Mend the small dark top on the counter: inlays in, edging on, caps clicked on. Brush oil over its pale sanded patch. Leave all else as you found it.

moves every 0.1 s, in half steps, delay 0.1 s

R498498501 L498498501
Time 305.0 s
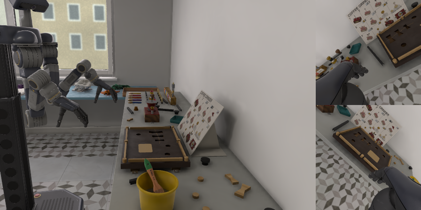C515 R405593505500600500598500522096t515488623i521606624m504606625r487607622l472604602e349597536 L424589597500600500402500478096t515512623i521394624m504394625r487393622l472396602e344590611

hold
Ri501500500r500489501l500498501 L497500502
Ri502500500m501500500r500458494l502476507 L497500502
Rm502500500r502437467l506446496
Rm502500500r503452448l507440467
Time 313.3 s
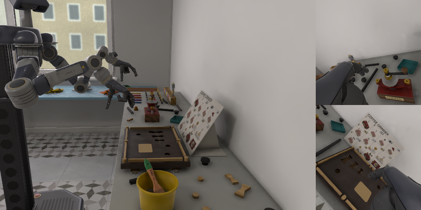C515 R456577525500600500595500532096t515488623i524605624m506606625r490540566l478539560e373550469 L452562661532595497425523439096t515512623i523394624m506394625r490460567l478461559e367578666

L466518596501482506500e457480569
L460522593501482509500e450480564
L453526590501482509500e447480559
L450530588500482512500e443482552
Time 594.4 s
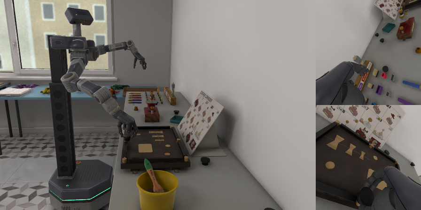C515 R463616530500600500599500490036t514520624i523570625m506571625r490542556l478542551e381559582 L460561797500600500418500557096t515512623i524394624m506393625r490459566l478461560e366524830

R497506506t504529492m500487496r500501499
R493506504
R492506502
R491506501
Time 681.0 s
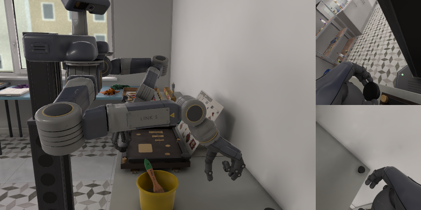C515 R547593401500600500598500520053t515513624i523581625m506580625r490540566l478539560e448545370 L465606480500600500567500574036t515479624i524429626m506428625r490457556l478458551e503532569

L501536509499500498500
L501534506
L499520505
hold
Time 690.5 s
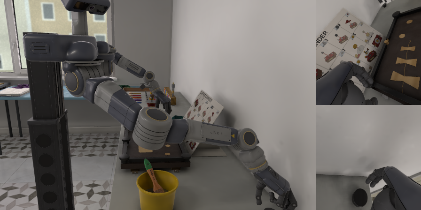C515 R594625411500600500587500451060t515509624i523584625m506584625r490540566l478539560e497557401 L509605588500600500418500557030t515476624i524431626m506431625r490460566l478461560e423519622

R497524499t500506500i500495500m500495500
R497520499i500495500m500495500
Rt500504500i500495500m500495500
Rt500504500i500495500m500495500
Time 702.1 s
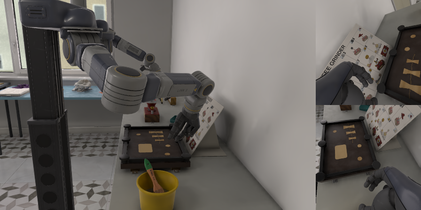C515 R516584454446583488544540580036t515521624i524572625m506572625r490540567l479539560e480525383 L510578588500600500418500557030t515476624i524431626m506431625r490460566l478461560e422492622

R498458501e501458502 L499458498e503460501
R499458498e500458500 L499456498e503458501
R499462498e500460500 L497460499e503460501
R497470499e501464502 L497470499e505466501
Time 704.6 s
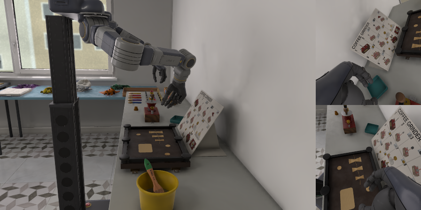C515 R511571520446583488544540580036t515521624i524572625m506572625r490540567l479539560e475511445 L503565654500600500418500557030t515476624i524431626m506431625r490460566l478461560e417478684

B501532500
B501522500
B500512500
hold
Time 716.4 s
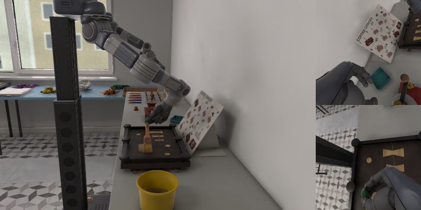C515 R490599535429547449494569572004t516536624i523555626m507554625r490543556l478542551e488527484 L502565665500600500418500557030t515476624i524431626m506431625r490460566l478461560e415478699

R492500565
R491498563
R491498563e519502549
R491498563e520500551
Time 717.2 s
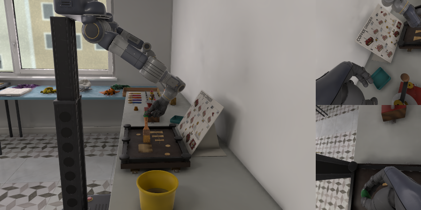C515 R487598563429548448494570572004t516536624i523555626m507554625r490543556l478542551e495530504 L502565666500600500418500557030t515476624i524431626m506431625r490460566l479461560e415478699

R518456429e493478441
R530484385e480484423
R536504368t500521492i499490496e474486425
R534514380e474490441
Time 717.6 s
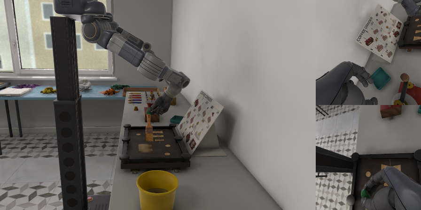C515 R492591546429548449495569572004t516536624i523555626m507554625r490543556l478542551e494525493 L502565666500600500418500557030t515476624i524431626m506431625r490460566l478461560e415478699

R519534433e487504482
R506550490i498492497e499518519
R497536534e511518538
R492512558e516512544
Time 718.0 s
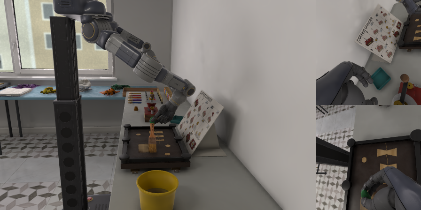C515 R496599536429547448494569572004t516536624i525555626m507554625r490543556l478542551e491527489 L502565666500600500418500557030t515476624i524431626m506431625r490460566l479461560e415478699

R490502566e517508545
R491500563e519506549
R491498563
R491498563
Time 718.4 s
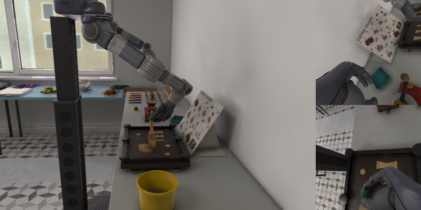C515 R495599549429547448494570571004t516536624i525555626m507554625r490543556l478542551e494528497 L502565666500600500418500557030t515476624i524431626m506431625r490460566l478461560e415478699

R491500563
R492494561
R494470550
R495446535e516476516
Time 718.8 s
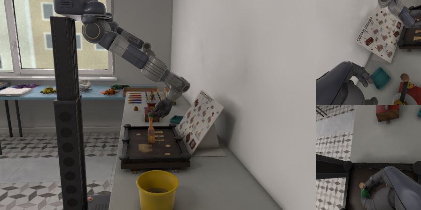C515 R494597564429548448494570572004t515536624i525554626m507555625r490543556l478542551e497528509 L502565666500600500418500557030t515476624i524431626m506431625r490460566l478461560e415478699

R495438519e517472502
R497446506t502522492i497492497e511476496
R497466499
hold
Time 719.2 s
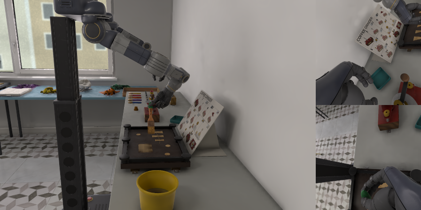C515 R493586567429548448495569572004t515536624i525554626m507555625r490543556l478542551e499524508 L502565666500600500418500557030t515476624i524431626m506431625r490460566l479461560e415478699

hold
hold
R493502481
R486504457
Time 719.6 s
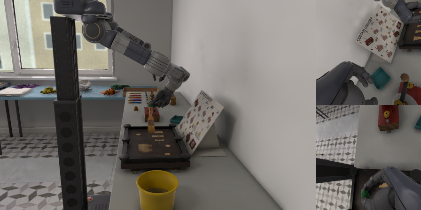C515 R493586567429548448495569572004t515536624i524555626m507555625r490543556l478542551e499523508 L502565666500600500418500557030t515476624i524431626m506431625r490460566l478461560e415478699

R478508427
R470512406499500503500e469506421
R467514392e462502411
R467516389e453500412
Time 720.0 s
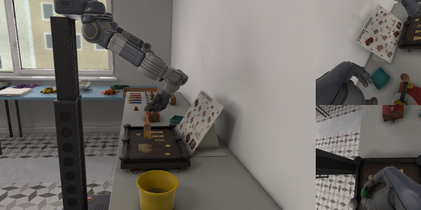C515 R487589547428547448494569572004t515536624i524555626m507555625r490543556l478542551e492525489 L502565666500600500418500557030t515476624i524431626m506431625r490460566l479461560e415478699

R469526404e454502430
R475536426
R483544468
R492544507
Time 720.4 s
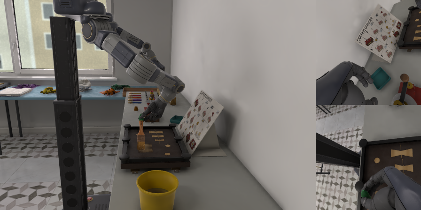C515 R482596532428547449494569572004t515536624i524555626m507555625r490543556l478542551e484527479 L502565665500600500418500557030t515476624i524431626m506431625r490460566l479461560e415478699

R495528535
R495508551t502521491i498490496m498488494
R493500555
R490498554e522504541
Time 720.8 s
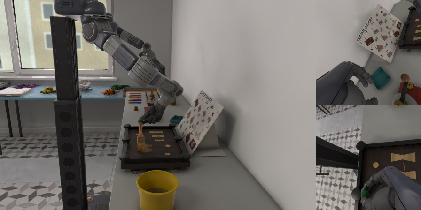C515 R481600540428546448493570571004t516536624i525555626m506554625r490543556l478542551e486530484 L502565666500600500418500557030t515476624i524431626m506431625r490460566l479461560e415478699

R492498553m499489495
R492500553
R493500555
R493498555
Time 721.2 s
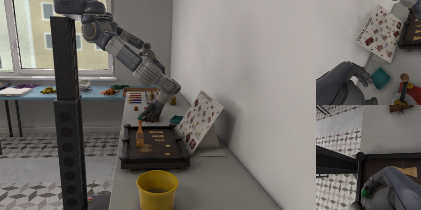C515 R480600554429547448493570571004t516536624i525555626m506554626r490543556l478542551e490532495 L502565666500600500418500557030t515476624i524431626m506431625r490460566l478461560e415478699

R492494553
R492488549e519496540
R496462533
R498438517
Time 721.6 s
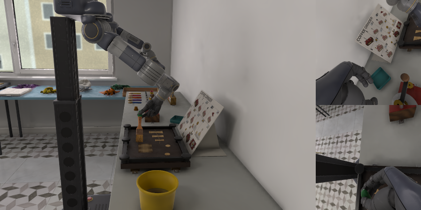C515 R479598564429547448493570571004t516536624i525555626m506555626r490543556l478542551e493532502 L502565666500600500418500557030t515476624i524431626m506431625r490460566l478461560e415478699

R498440508
R497454502
R497474499
hold
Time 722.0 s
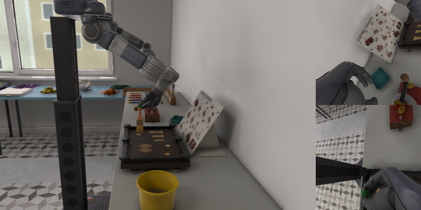C515 R479586566429547448494569572004t516536624i525555626m506555626r490543556l478542551e495528502 L502565666500600500418500557030t515476624i524431626m506431625r490460566l479461560e415478699

hold
R499500498
R499498494
R500496477
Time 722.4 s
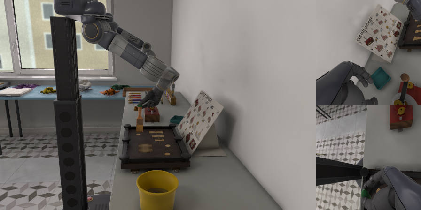C515 R479586566429547448494570572004t516536624i525555626m506555626r490543556l478542551e495528502 L502565666500600500418500557030t515476624i524431626m506431625r490460566l478461560e415478699

R502492457500498500500e495488468
R506484424e487482443
R510480399500498500500e477478421
R511478380500496500500e466474411
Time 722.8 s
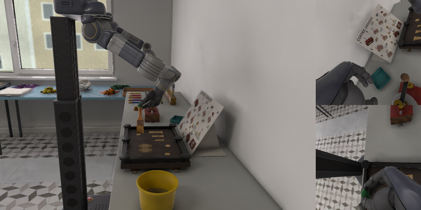C515 R481583551429547447493569572004t516536624i525555626m506555626r490543556l478542551e492525489 L502565666500600500418500557030t515476624i524431626m506431625r490460566l478461560e415478699

R513474372499496498500e457472411
R513474372499496498500e453468416
R513476372500494500500e453462423
R513478372500492500500e454458434
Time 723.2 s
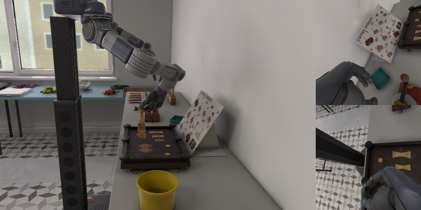C515 R483578523431548446491569572004t516536624i525555626m506555626r490543556l478542551e481518470 L502565666500600500418500557030t515476624i524431626m506431625r490460566l479461560e415478699

R512480370500488500500e465438444
R512484370499484498500e467436452
R513490372499482498500e466450462
R511494373502478499500e462462467
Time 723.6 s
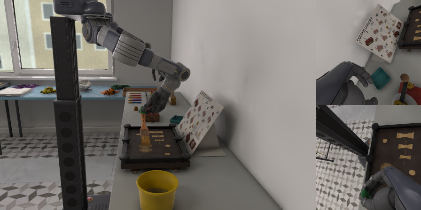C515 R486574494437548439484569570004t516536624i525555626m506555626r490543556l478542551e472506459 L502565666500600500418500557030t515476624i524431626m506431625r490460566l478461560e415478699

R510496371502472499500t501521492i497490496e462466471
R510498371501470497500e465470476
R511500373501470497500e467470480
R511500373502470496500e472474484
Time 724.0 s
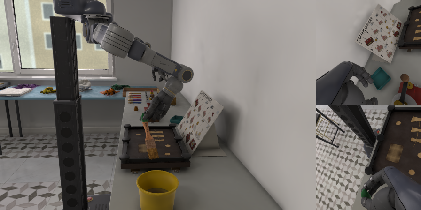C515 R489574465452550428471568567004t515536624i525555626m506555626r490543556l478542551e464499453 L502565665500600500418500557030t515476624i524431626m506431625r490460566l479461560e415478699

R508504379502472499500e473476486
R506526411502480499500
R505550449502488499500e494532501
R501562478500494500500e502546508
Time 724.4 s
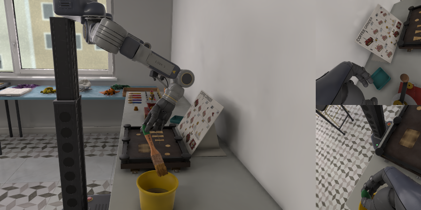C515 R491580445463551423461567563004t515536624i525554625m506555626r490543556l478542551e460499451 L502565665500600500418500557030t515476624i524431626m506431625r490460566l479461560e415478699

R500566496e510548513
R501566502499498498500e515540514
R499564503
R499558498
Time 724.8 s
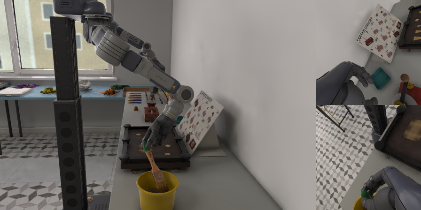C515 R491594444464551422461568562004t515536624i525554625m506555626r490543556l478542551e463509454 L502565665500600500418500557030t515476624i524431626m506431625r490460566l478461560e415478699

R500552496
R503540494
R505530492
R505524492
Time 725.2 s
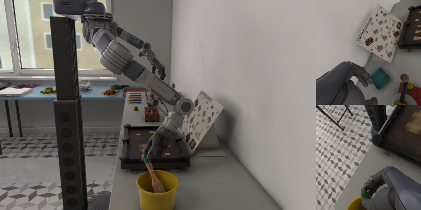C515 R492603443464551422460568562004t515536624i525554625m506555626r490543556l478542551e465514457 L502565665500600500418500557030t515476624i524431626m506431625r490460566l479461560e415478699

R503520494
R500510496i497489495m500489494
R499502498
hold
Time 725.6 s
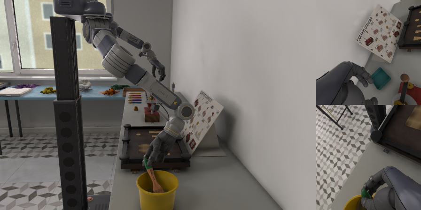C515 R493606442464551422461568562004t515536624i525554625m506555626r490543556l478542551e466517459 L502565665500600500418500557030t515476624i524431626m506431625r490460566l479461560e415478699

hold
hold
hold
R498498501
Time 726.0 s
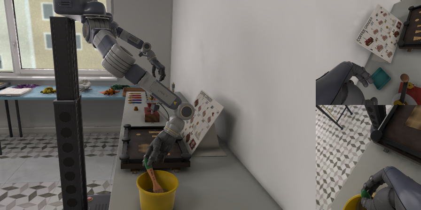C515 R493606442465551422461568562004t515536624i525554625m507555626r490543556l478542551e466517459 L502565665500600500418500557030t515476624i524431626m506431625r490460566l478461560e415478699

hold
hold
Rt502516494i497493497m499491495
R498500501t500506498i499497499m499497498
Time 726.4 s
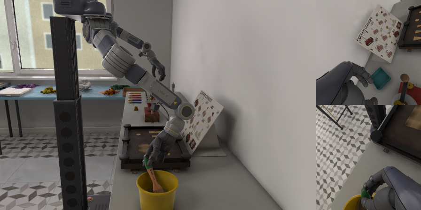C515 R493606442465551422461568562004t515536624i525554625m507555626r490543556l478542551e466517459 L502565665500600500418500557030t515476624i524431626m506431625r490460566l479461560e415478699

Rt500499500i500501500m500501500
Rt500498500i501502500m500502500
Rt500497500i500503500m500503500
Rt500496500i500504500m500504500
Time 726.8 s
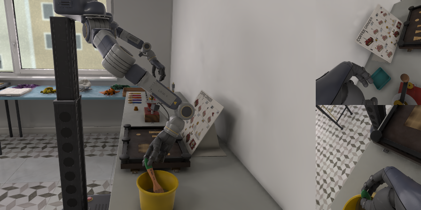C515 R493606442465551422461568562009t515533624i525556625m507557626r490543556l478542551e466517459 L502565665500600500418500557030t515476624i524431626m506431625r490460566l478461560e415478699

Rt500489500i500512500m500513500r500499502l500499504
Rt500489500i500514500m500514500r500498506l500499503
Rt500493500i499511500r500499504l501498505
Ri499505500l500500503
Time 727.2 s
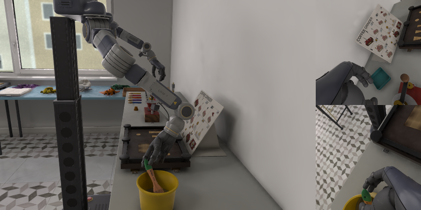C515 R493606442465551422461568562033t515522624i525570625m507570626r490541560l478540554e466517459 L502565665500600500418500557030t515476624i524431626m506431625r490460566l478461560e415478699

Rr500500502l500500503
Rl500500503
Rr500500502l501500502
Rr500500502
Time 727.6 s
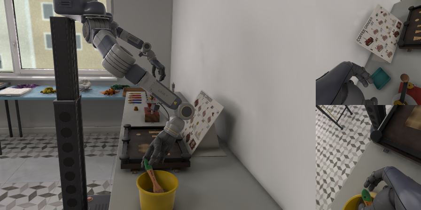C515 R493606442465551422461568562036t515521624i524572625m507572626r490541563l478540558e466517459 L502565665500600500418500557030t515476624i524431626m506431625r490460566l479461560e415478699

Rr500500502l501500501
hold
Rr500499501l500499501
Rr500499501
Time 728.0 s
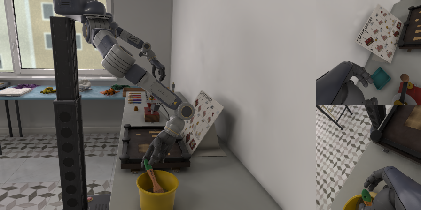C515 R493606442465551422461568562036t515521624i524572625m507572626r490541565l479540559e466517459 L502565665500600500418500557030t515476624i524431626m506431625r490460566l479461560e415478699

R497496502
R497490511
R496482521
R494476529502500499500
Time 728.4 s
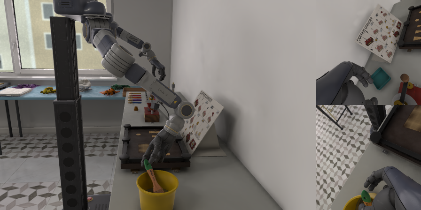C515 R493605443465551422461568562036t515521624i524572625m507572626r490540566l478539560e466517458 L502565665500600500418500557030t515476624i524431626m506431625r490460566l478461560e415478699

R489470532e491480489
R469458525504496495500e468462473
R443446513507490489500
R417436500510484485500
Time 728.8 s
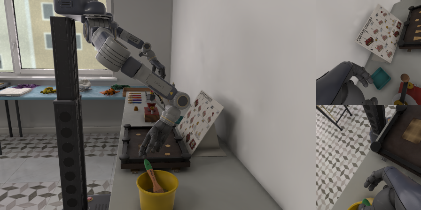C515 R488598449468554422461568563036t515521624i524572625m507572626r490540566l478539560e462511455 L502565666500600500418500557030t515476624i524431626m506431625r490460566l479461560e415478699

R401432493510482482500
R402436491511482484500e369426475
R416446491510484485500e384430492
R441460495506488490500
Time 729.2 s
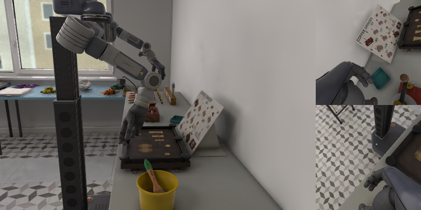C515 R469584448486563424461568563036t515521624i524572625m507572626r490540566l478539560e435496446 L502565665500600500418500557030t515476624i524431626m506431625r490460566l478461560e415478699

R461474497504492495500
R480488498
R495496499
R499500498500500500500
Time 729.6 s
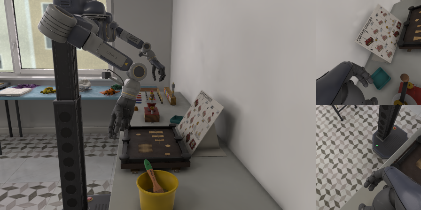C515 R462579448493566425461567563036t515521624i524572625m507572626r490540566l478539560e421488447 L502565666500600500418500557030t515476624i524431626m506431625r490460566l478461560e416478699

hold
hold
hold
hold
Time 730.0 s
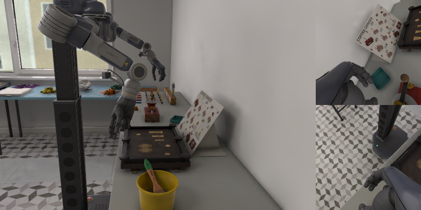C515 R462579447493566425461567563036t515521624i524572625m507572626r490540566l478539560e421488447 L502565665500600500418500557030t515476624i524431626m506431625r490460566l479461560e415478699

hold
hold
hold
hold
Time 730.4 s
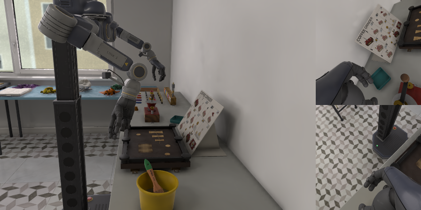C515 R462579447493565425461567563036t515521624i524572625m507572626r490540566l478539560e421488447 L502565665500600500418500557030t515476624i524431626m506431625r490460566l478461560e416478699

hold
hold
hold
hold
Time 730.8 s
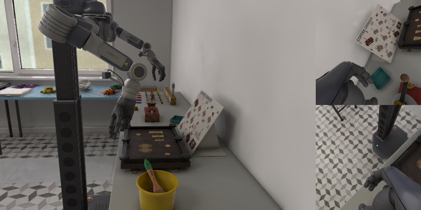C515 R462579447493566425461567563036t515521624i524572625m507572626r490540566l478539560e421488447 L502565665500600500418500557030t515476624i524431626m506431625r490460566l479461560e415478699

hold
hold
hold
hold
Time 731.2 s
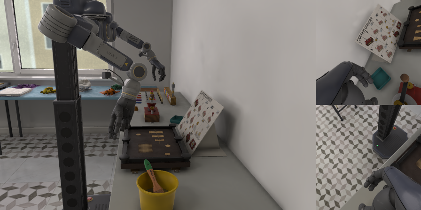C515 R462579447493565425461567563036t515521624i524572625m507572626r490540566l478539560e421488447 L502565665500600500418500557030t515476624i524431626m506431625r490460566l478461560e416478699

done
